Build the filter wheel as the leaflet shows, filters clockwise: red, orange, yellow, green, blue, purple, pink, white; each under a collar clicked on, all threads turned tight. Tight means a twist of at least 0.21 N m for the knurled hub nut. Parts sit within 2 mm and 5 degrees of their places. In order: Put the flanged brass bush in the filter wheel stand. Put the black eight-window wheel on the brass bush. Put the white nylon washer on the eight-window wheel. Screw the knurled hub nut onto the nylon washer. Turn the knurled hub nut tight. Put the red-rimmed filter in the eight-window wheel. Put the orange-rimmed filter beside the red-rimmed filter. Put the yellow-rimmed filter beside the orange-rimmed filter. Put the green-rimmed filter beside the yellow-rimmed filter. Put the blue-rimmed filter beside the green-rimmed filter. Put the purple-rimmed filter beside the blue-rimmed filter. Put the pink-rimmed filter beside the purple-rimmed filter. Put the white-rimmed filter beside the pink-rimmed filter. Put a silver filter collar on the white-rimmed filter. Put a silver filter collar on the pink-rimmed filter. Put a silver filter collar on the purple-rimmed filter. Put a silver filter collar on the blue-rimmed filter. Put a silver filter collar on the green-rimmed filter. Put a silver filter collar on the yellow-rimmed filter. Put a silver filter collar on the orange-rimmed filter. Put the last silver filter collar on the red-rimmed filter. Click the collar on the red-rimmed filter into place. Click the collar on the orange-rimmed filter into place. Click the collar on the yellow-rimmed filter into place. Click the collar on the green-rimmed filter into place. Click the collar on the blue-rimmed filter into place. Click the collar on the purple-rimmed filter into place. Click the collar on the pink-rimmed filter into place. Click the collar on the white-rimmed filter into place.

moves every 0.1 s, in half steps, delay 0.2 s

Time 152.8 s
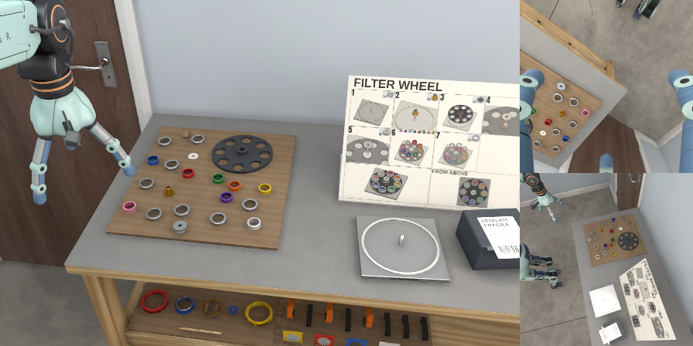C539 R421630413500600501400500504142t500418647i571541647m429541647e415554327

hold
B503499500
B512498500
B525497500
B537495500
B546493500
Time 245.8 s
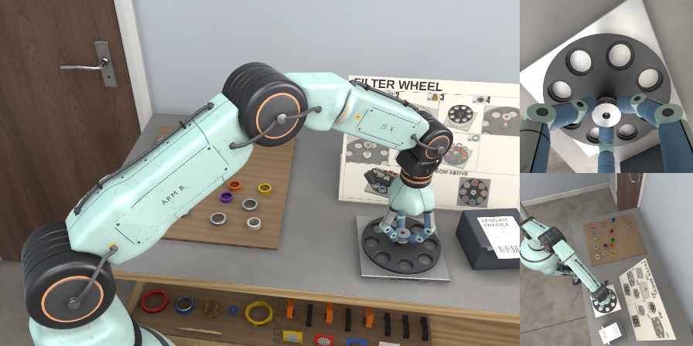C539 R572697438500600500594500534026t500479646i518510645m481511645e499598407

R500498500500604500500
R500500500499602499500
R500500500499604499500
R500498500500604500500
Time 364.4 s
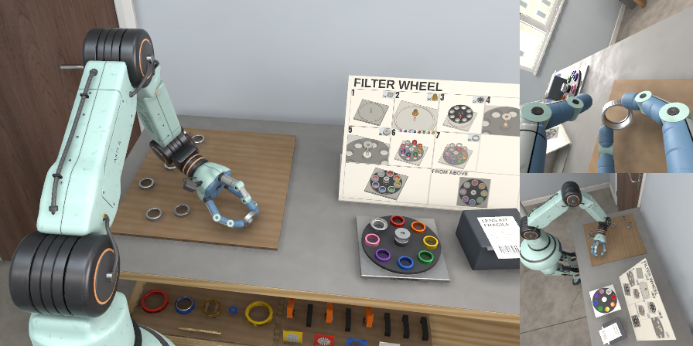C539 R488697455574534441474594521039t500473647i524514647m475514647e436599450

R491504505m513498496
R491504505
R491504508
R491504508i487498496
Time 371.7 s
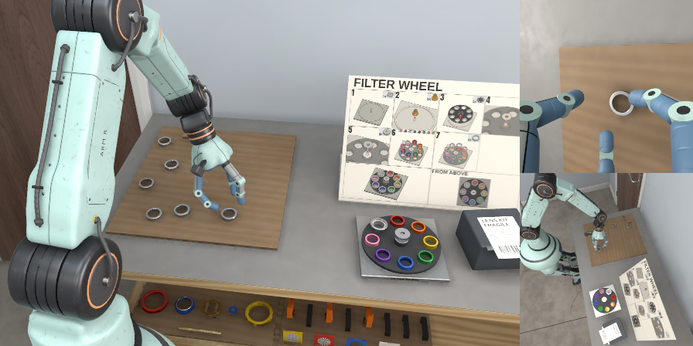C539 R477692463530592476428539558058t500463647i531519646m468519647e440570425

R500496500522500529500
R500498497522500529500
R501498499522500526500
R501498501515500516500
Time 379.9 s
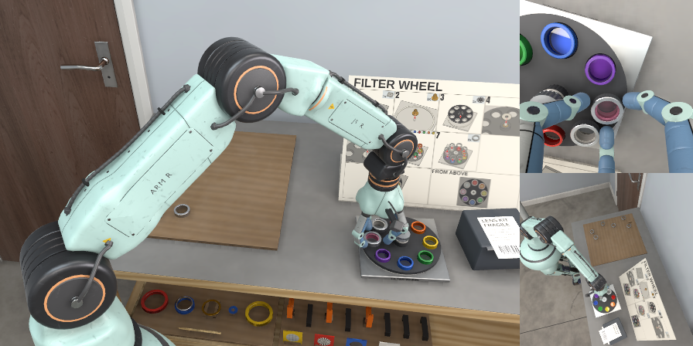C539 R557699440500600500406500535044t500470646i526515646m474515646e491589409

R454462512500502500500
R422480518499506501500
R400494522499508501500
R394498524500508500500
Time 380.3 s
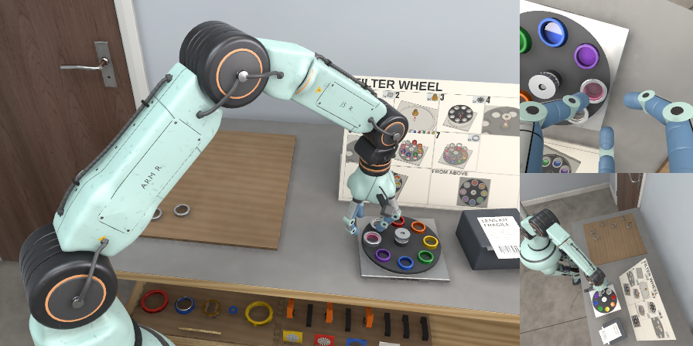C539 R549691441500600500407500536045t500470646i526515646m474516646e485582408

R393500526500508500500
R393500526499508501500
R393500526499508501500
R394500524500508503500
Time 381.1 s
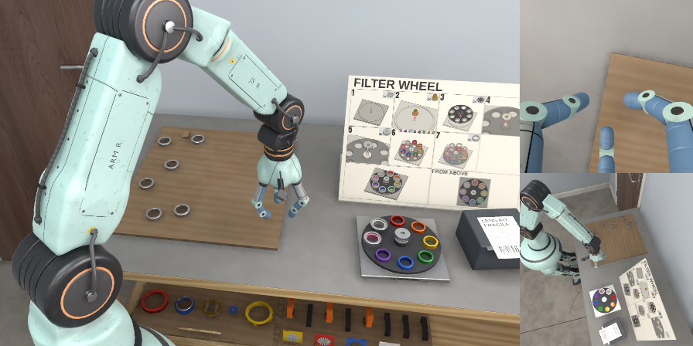C539 R503691453501600500412501547045t500470646i526515646m474516646e460567411

R396500526499508501500
R394500524500508503500
R394500524501508501500
R394502527501508501500
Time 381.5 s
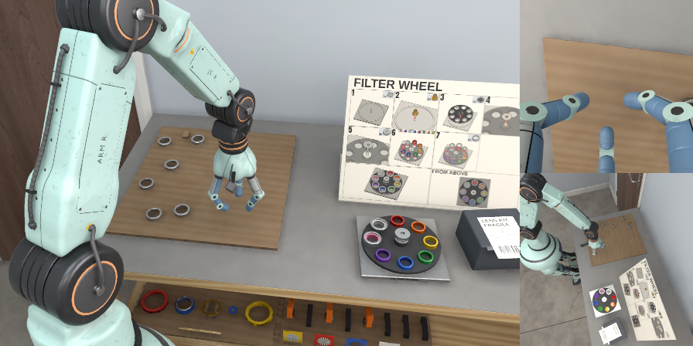C539 R480691459501600500415501553045t500470646i526515646m474516646e448563411

R400506525500508503500
R411510522500508503500
R429512517501508501500
R451510512500508500500
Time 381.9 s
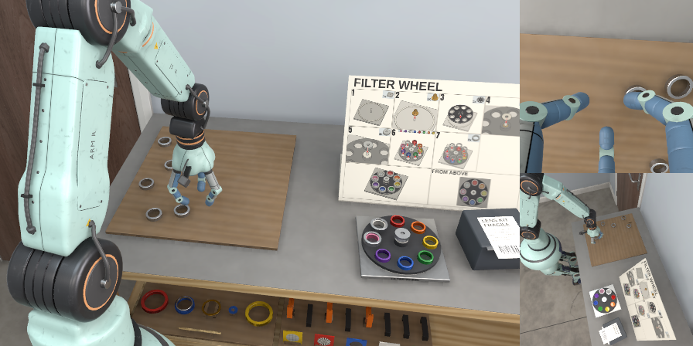C539 R457692465500600500419500558045t500470646i526515646m474516646e439562412

R474506508499506501500
R490502504500504503500
hold
hold
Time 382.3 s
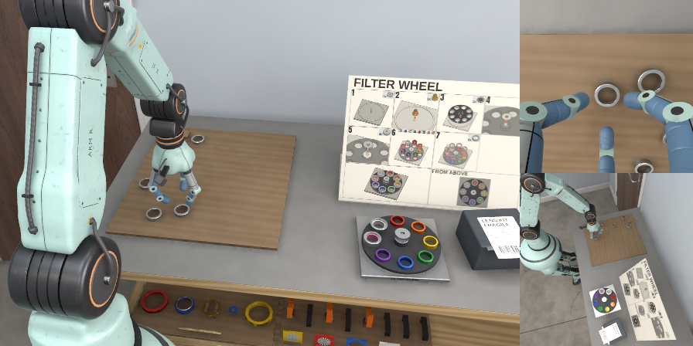C539 R448693467500600499422501563045t500470646i526515646m474516646e435562415

R500530500
R499558501
R499554501
R500532500
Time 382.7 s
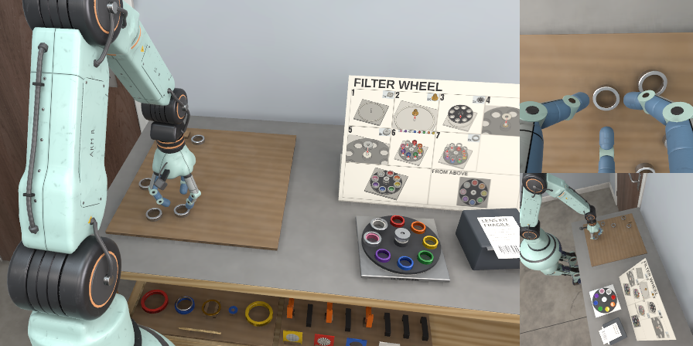C539 R448698467500600500422500563045t500470646i526515646m474516646e436564416

R501514499
hold
R500502500m500499501
hold
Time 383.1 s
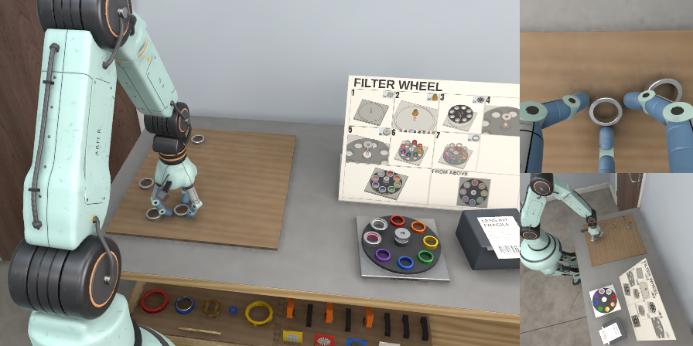C539 R448704467500600500422500563045t500470646i526516646m474516646e437568422

Rt500504500i497498500m502498501
Rm503498500
Rt500504500i497498500m504498500
Rt500504500i497498500m504497500
Rt500504500i497498500
Rt500504500i496498500m503498500
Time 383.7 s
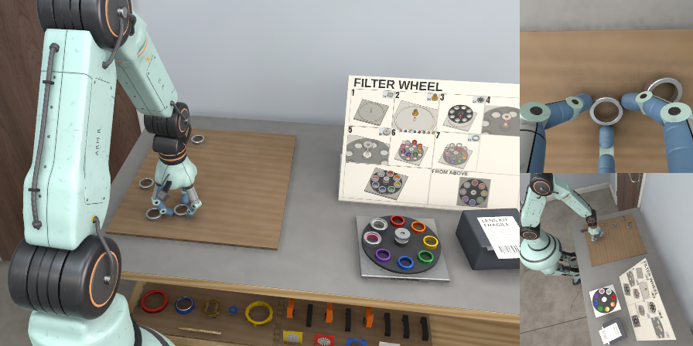C539 R448704467500600500422500563039t500473646i524514646m476515646e437567422

Rt500500501i499500500m500499500
Rt500504499i495497498m506496498
Rt500508496i490494495m511493495
Rt500510495i486492493m514492493
Ri487492494m513493494
hold
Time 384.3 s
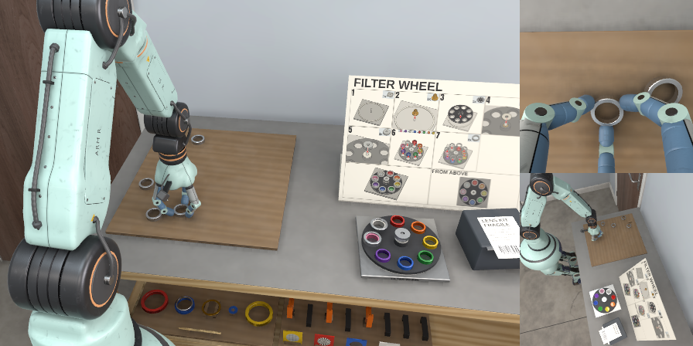C539 R448704467500600500422500563033t500477646i522513646m478513646e437568422

Rm512493495
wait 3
R500498500
R500492500
R500482500
R503464500
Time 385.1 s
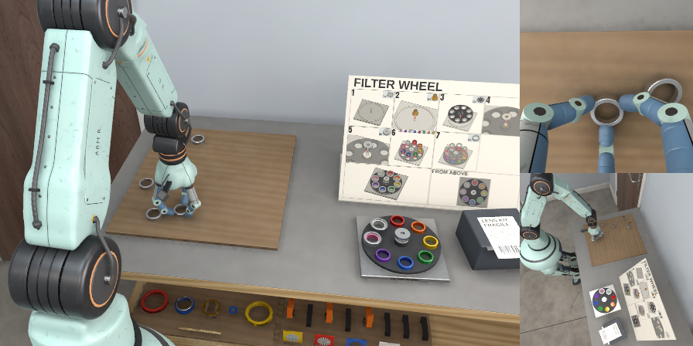C539 R448704467500600500422500563033t500477646i521512646m479512645e437568422

R511448498
R542446486500502500500
R573456476500506500500
R593476468500508500500
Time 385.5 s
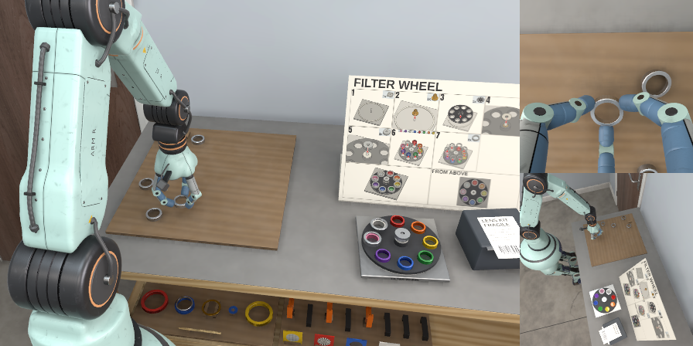C539 R450695467500600500422500563033t500477646i521512646m479512645e436564417

R600494467499508499500
R603500467499506499500
R603502467499506499500
R603502464499508499500
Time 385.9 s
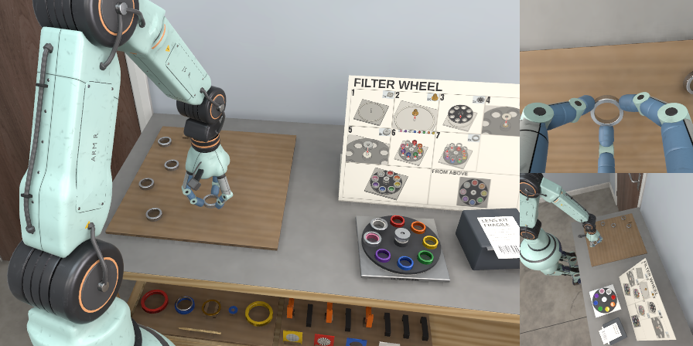C539 R471690459500600500426500567032t500477646i521512646m479512645e442561410

R605502466500508500500
R603500467500508500500
R605500466500508497500
R603500467500506497500
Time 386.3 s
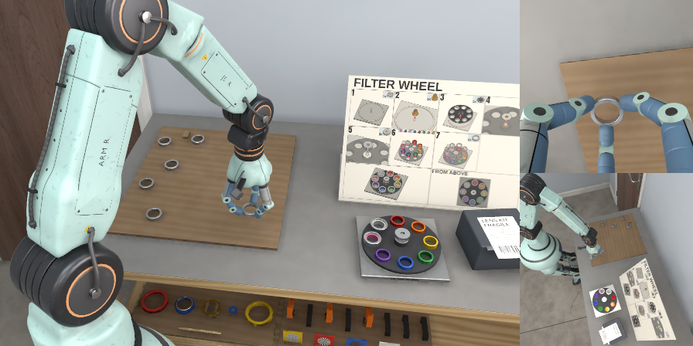C539 R493691452499600500430499571032t500477646i521512646m479512645e452563409

R602502465499506499500
R605502466499508499500
R605502466499508499500
R605500466500508497500
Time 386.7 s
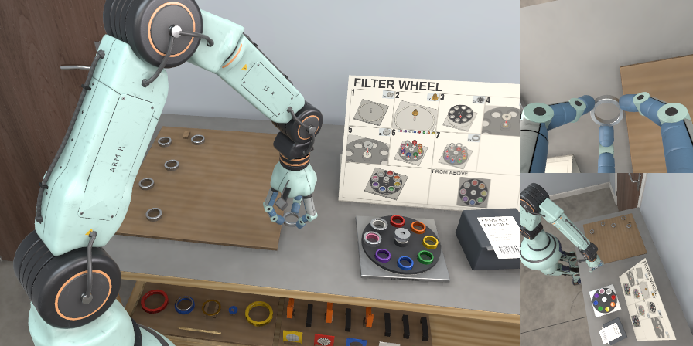C539 R516691444499600500433499575032t500477646i521512646m479512645e463567408

R605500466500508497500
R605500466499508499500
R603500467499506499500
R590500471500506497500
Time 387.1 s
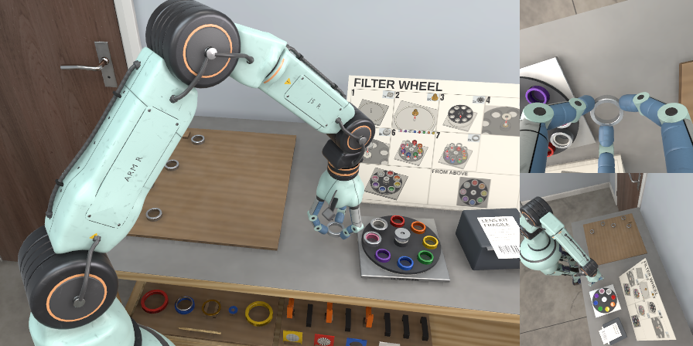C539 R539691436499600500438499579032t500477646i521512646m479512645e476573406

R575502474501508499500
R554502482500508500500
R536500489499506499500
R517498495500504497500
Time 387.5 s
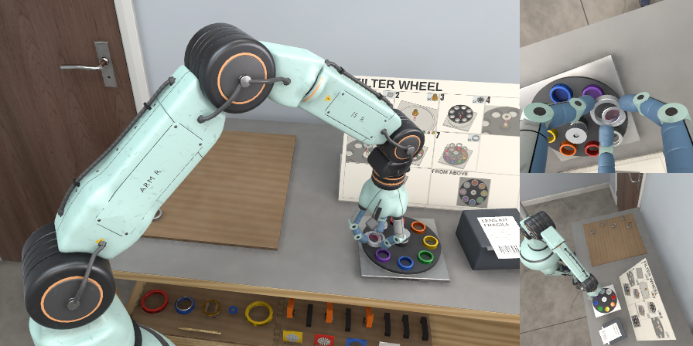C539 R557691429499600500442499582032t500477646i521512646m479512645e488581403

R504500499
hold
hold
R501512499
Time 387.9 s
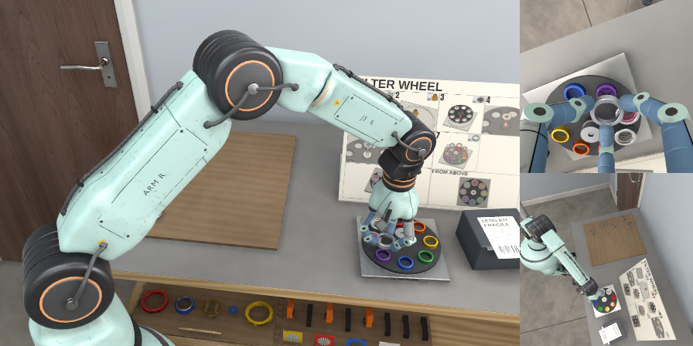C539 R560691428500600500444500583032t500477646i521512646m479512645e490583403

R500526497
R501536499
R500540500
R500534500
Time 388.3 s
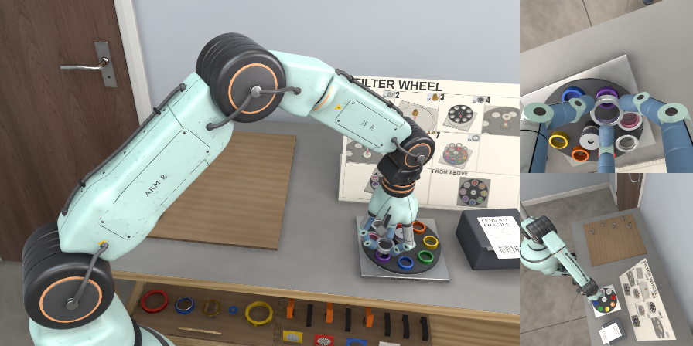C539 R561694428500600500444500583032t500477646i521512646m479512645e491584403

R500520500
R500510500
hold
hold
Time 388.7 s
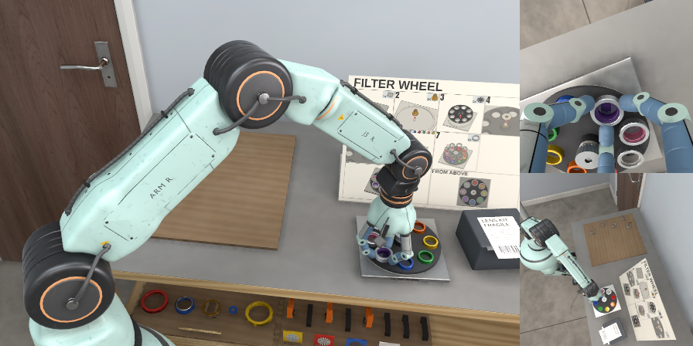C539 R561701428500600500444500583032t500477646i521512646m479512645e494588404

hold
Rt500505498i494496498m506497498
Rt500500499i499500500m501500500
Rt500498500i502501500m498501500
Rt500496500i503502500m497502500
hold
Rt500498500
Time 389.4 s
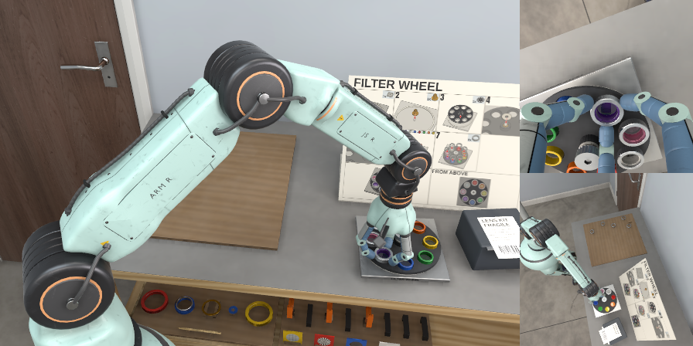C539 R561701428500600500444500583036t500475646i523513646m477514646e494588404

Rt500498500m499500500
hold
R500492500
R500476500
R494462503i501500500
R484454504t500499500i501501500m499501500
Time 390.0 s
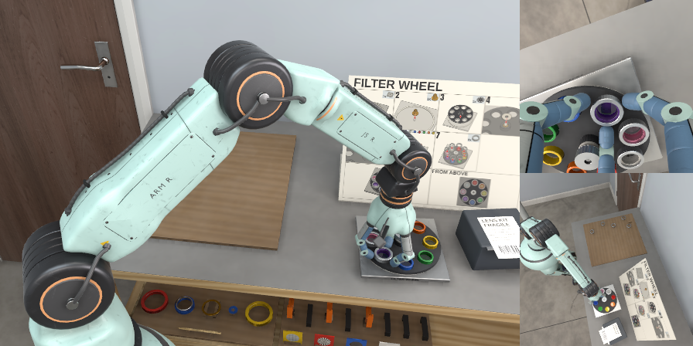C539 R561700428500600500444500583042t500471646i525514646m475514646e493587404

R459462511t500499501m499501501
R424480521499496501500
R401492526499494501500
R394496527500492500500
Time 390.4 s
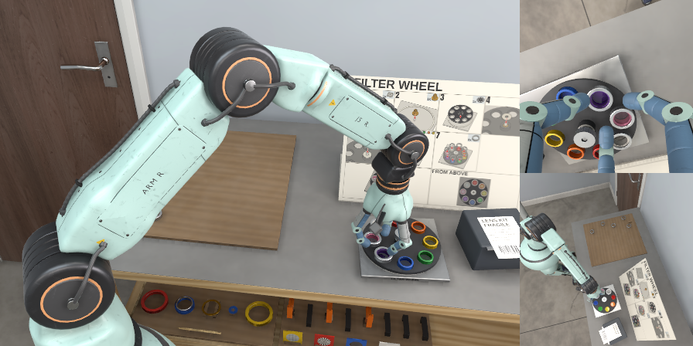C539 R556692429500600500444500583043t500470646i526515646m475515646e488581403

R394500527500492500500
R394500527500494503500
R396500529500494503500
R397500527500494500500
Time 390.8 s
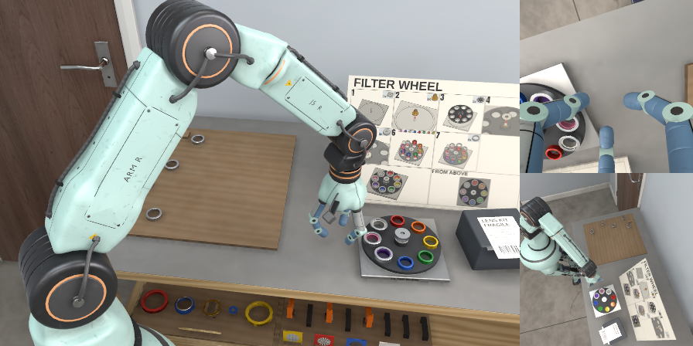C539 R534691435501600500440501580044t500470647i526515646m474515647e474571406

R393500529500494500500
R396500529500492503500
R397500527500492503500
R397500527501494501500
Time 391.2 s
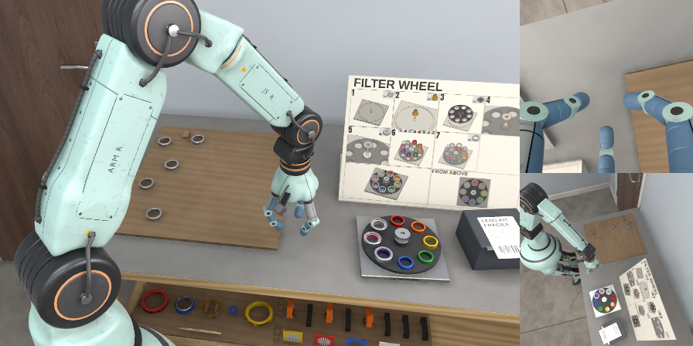C539 R511691442501600500437501577044t500470647i526515646m474515647e461565407

R394498527501494501500
R394498527500492503500
R396500529500492503500
R397500530499494501500
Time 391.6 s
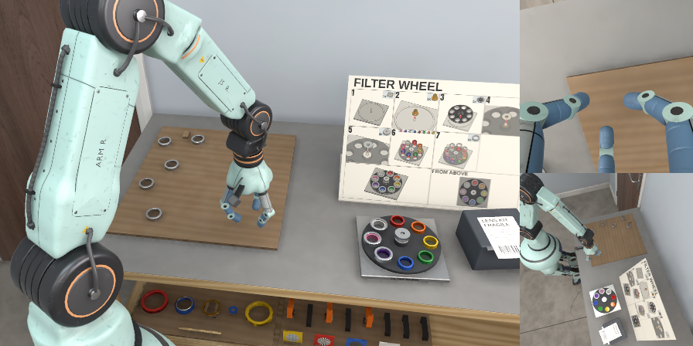C539 R488691448501600500433500574044t500470647i526515646m474515647e450561407

R396500529499494501500
R397500527501494501500
R396502529501494501500
R396504529500492503500
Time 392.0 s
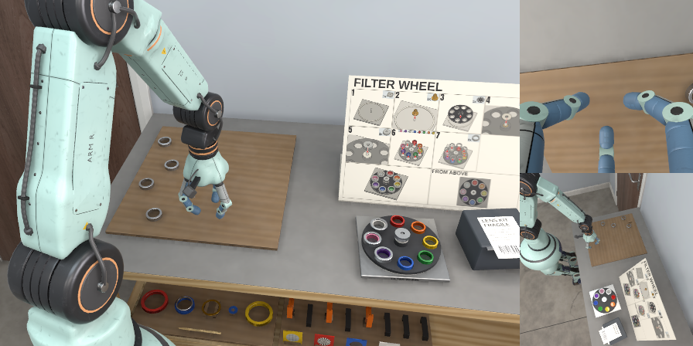C539 R465691455501600499429501570044t500470647i526515646m474515647e440559407

R403506528500492503500
R418510524501494501500
R438512519501494501500
R457510513500494503500
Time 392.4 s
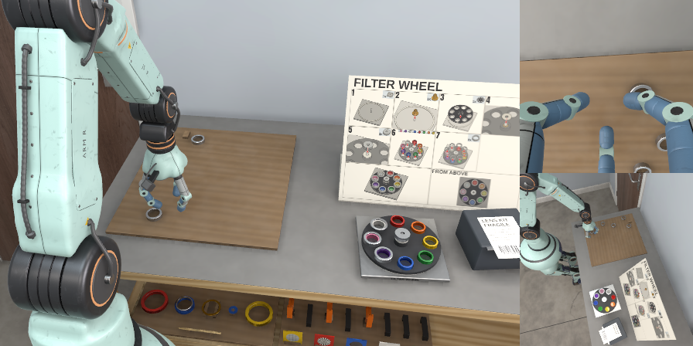C539 R443691461501600500425501566044t500470647i526515646m474515647e433559409

R474504508500494503500
R488502505
hold
hold
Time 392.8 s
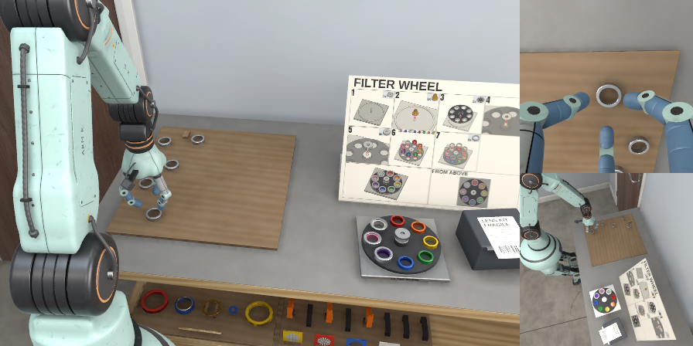C539 R432693464500600500422500563044t500470647i526515646m474515647e429561412

hold
R500530500
R500558500
R500554500
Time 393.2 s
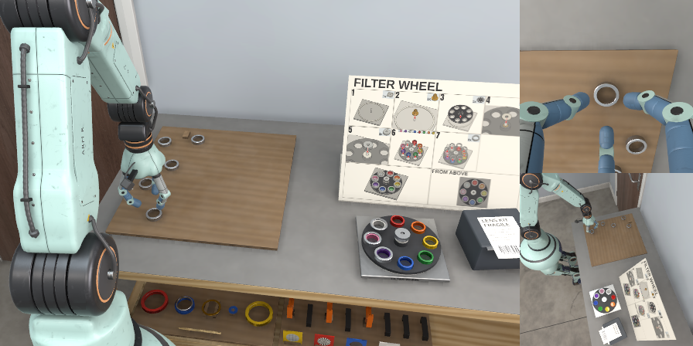C539 R432693464500600500422500563044t500470647i526515646m474515647e429561412

R500532500
R500514500
R500504500
Rm499500500
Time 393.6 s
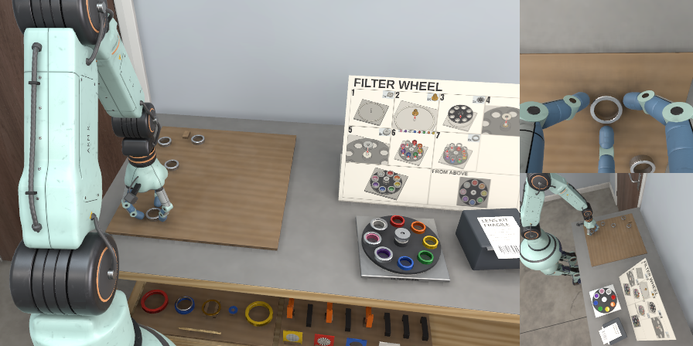C539 R432704464500600500422500563044t500470647i526515646m474515647e430566420

hold
Rt500505500i497498500m504498500
hold
Rt500505500
Rt500505500i497498500m504497500
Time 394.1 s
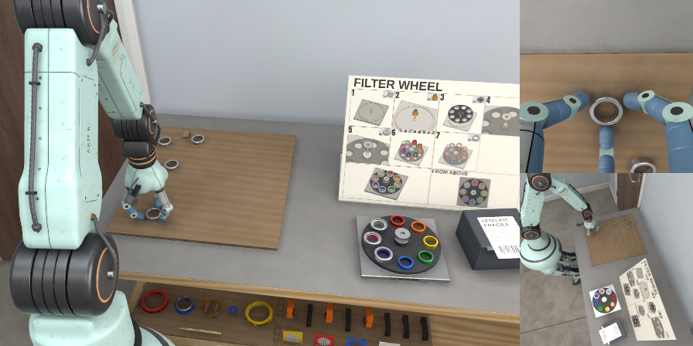C539 R432704464500600500422500563043t500470647i526515646m474515646e430566421

Rt500505500i497498500
Rt500501499i499499500m501499500
Rt500504498i495497498m505497498
Rt500508497i490494496m510494496
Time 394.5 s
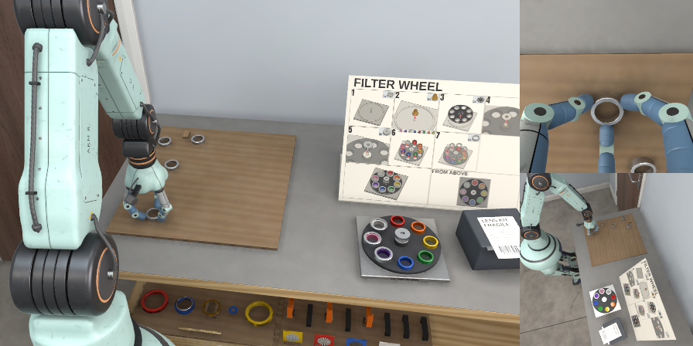C539 R432704464500600500422500563036t500475647i523513647m478513647e430566421

Rt500512496i486492494m514492494
Ri487493494
hold
hold
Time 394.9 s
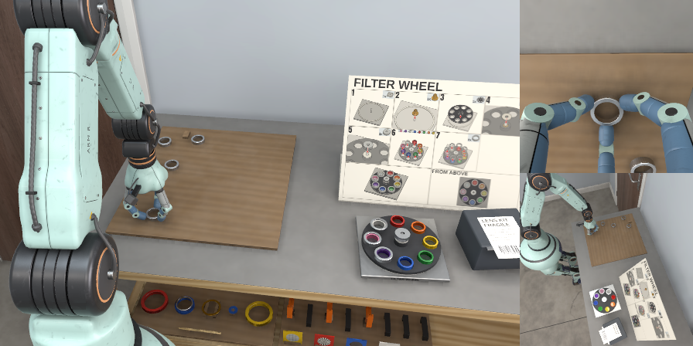C539 R432704464500600500422500563033t500476646i522513646m479512646e430566421

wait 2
R499500499
R499490499
R500476500
R504458499
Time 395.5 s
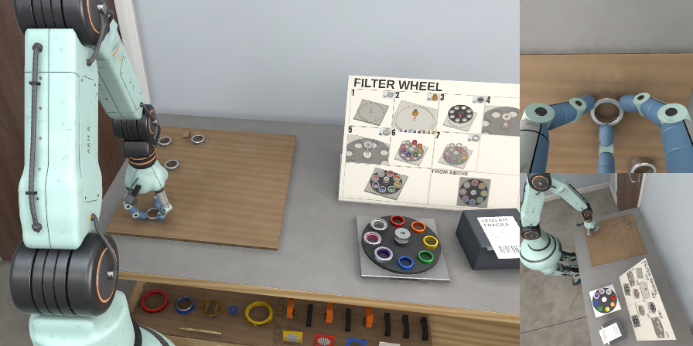C539 R432704464500600500422500563032t500477646i521513646m479512646e430566421

R516448496
R546452488500496500500
R579462479500492500500
R597480472500490500500
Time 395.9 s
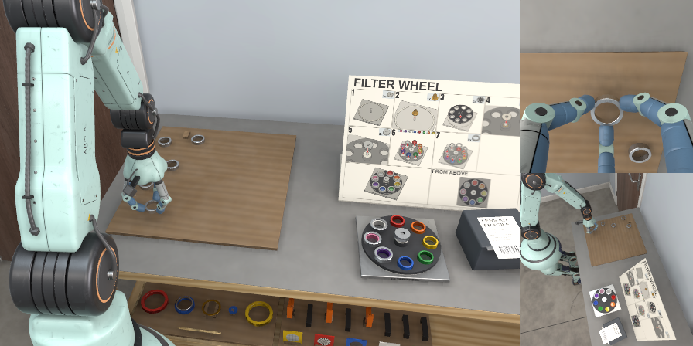C539 R433696464500600500422500563032t500477647i521513646m479512646e430562414

R603494470499490499500i489492495m513493495
R603500470499492499500
R604500471499490499500
R607500471499490499500
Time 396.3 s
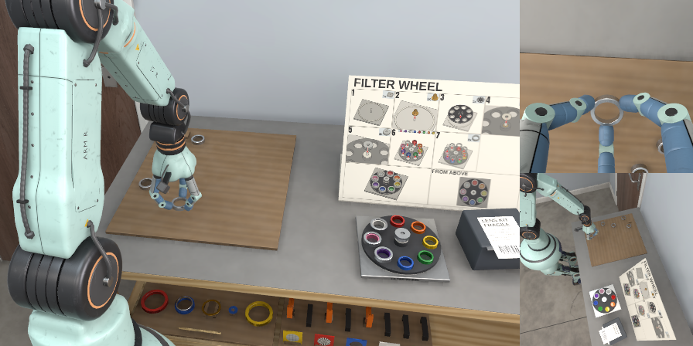C539 R453691458499600500418499557032t500477647i521513646m479512646e436559407

R606502470499490499500
R604502471500490497500
R607502471500490497500
R607502471499490499500
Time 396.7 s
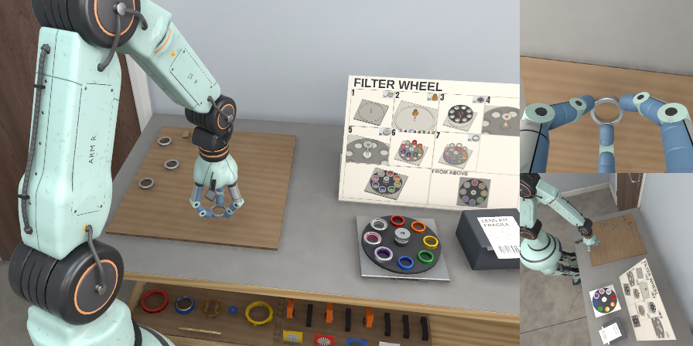C539 R475690451499600500414499551033t500477647i522512646m479513646e445560407

R606500470499490499500
R606500470500490497500
R604502471500492497500
R607502471499492499500
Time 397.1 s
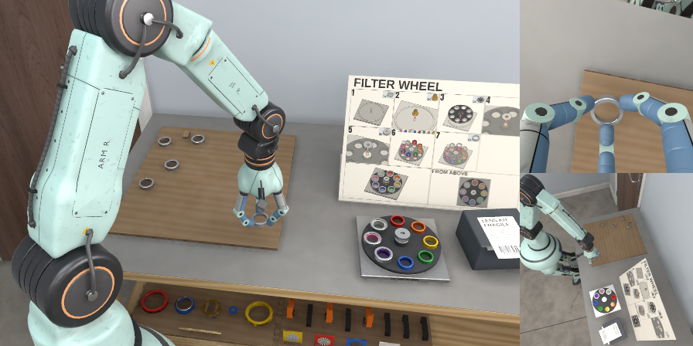C539 R499690444499600500410499544033t500477647i522512646m479513646e455563407

R604502471500490500500
R604502471500490500500
R604500471500490497500
R606500470500490497500
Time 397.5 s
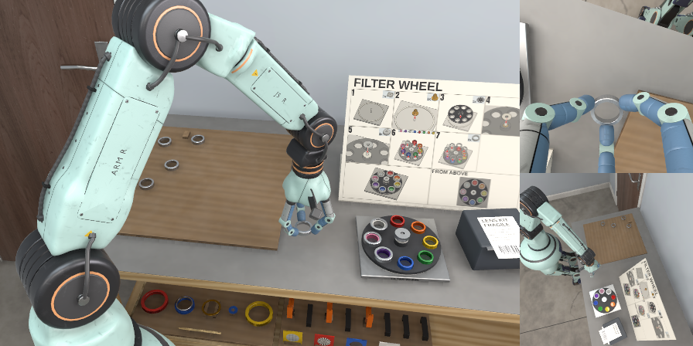C539 R522691438499600500408499538033t500477647i522512646m479513646e468568406

R606500470500490497500
R607500471499490499500
R604500471499492499500
R599502474501492499500
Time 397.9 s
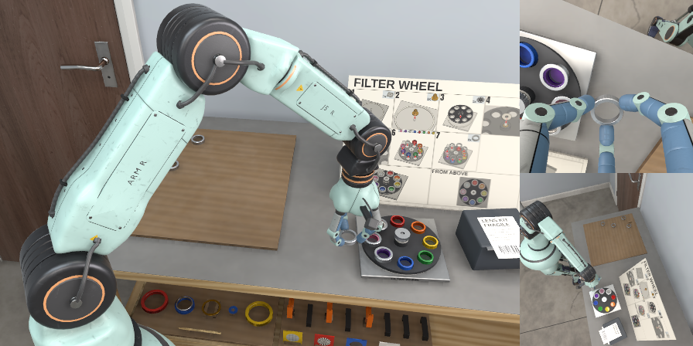C539 R545691431499600500405499531033t500477647i522512646m479513646e481575404

R586502478501490499500
R563500482500490497500i488494495m513493494
R539500489500490497500
R517500495
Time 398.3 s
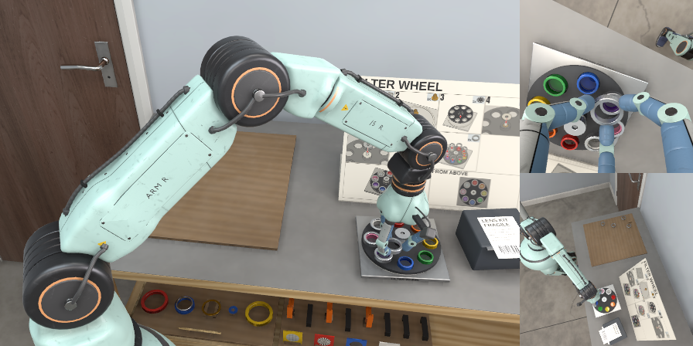C539 R566691425499600500403499524032t500477647i522512646m479513646e494586401

hold
hold
hold
R501512499
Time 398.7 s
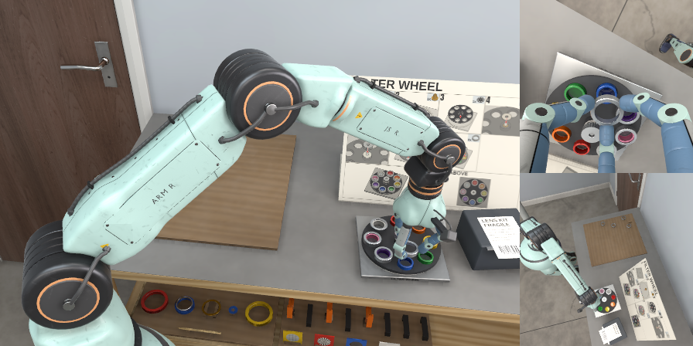C539 R571691423500600500402500520032t500477647i521513646m479513646e497589400

R503526500
R503538500
R500540500
R499532499
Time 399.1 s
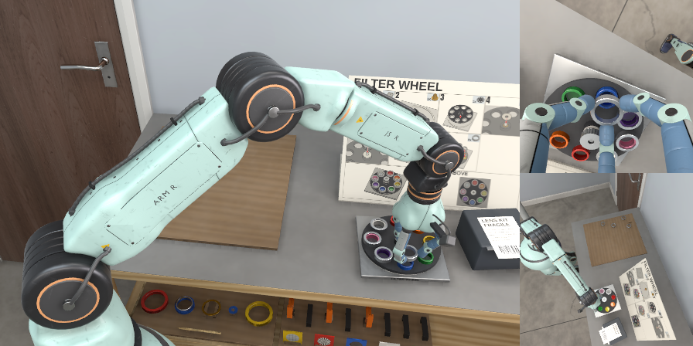C539 R571694423500600500402500520032t500477647i521513646m479513646e498590400

R500520500
R500510500
R500504500
hold
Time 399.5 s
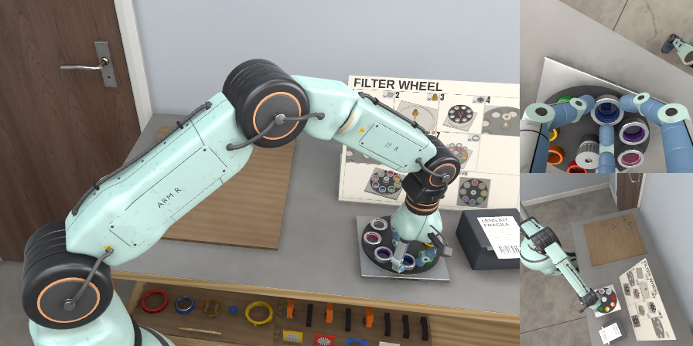C539 R571701423500600500402500520032t500477646i521513646m479513646e500593401

hold
Rt500507497i491494496m510495495
Rt500503499i497498499m504498499
Rt500499500i501501500m499500500
Rt500497500i502502500m497501500
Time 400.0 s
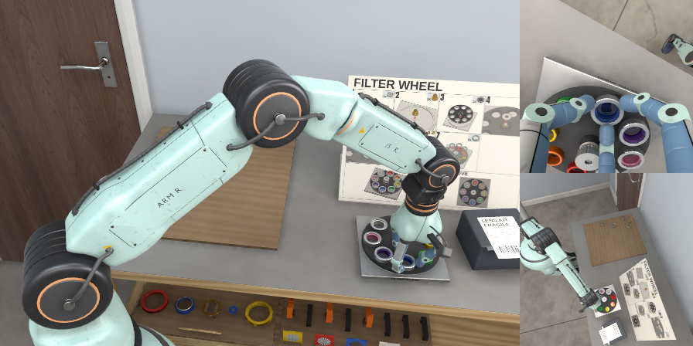C539 R571701423500600500402500520033t500477646i522513646m479513646e500594401

Rt500495500i504502500m496502500
hold
Rt500496500i502501500
hold
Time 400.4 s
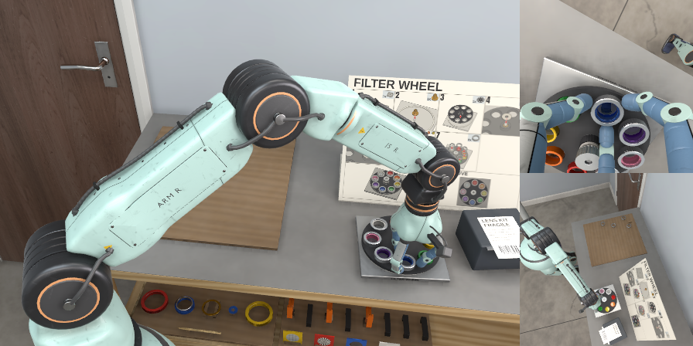C539 R571701423500600500402500520040t500473647i525515646m476514646e500594401

R500498500
R500484500
R499468501
R491458505
R480458513m499500500
